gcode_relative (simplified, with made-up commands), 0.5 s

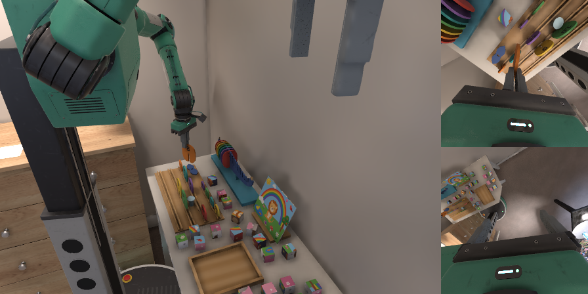R 420 -550 800, 0 0 -100, 0 -100 0, 110. L 256 331 200, -1 0 -100, -66 -75 1, 5. Base. Camera 292 -847 889, 8 85 -52, 99 -11 -2

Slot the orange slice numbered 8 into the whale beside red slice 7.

T2 G91 G1 X65.4 Y7.6 Z27.1 A0.2 B0.0 C19.7 S0.0
